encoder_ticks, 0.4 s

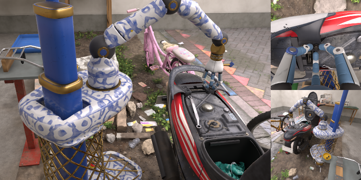R joints 40 50 5 79 -5 52 127, 507 -330 60, 0 0 -100, -94 -34 0, 20, tips 0 -18 146, 15 9 146, -16 9 146. Torso joints 477. Base. Camera -696 -799 705, 68 55 -49, 64 -77 3
2501,2620,2109,2943,1990,2635,3493,20,0,-18,146,15,9,146,-16,9,146,477,0,0,2048

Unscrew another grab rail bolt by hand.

2442,2628,2011,2938,2088,2633,3883,20,0,-18,146,15,9,146,-16,9,146,477,0,0,2048
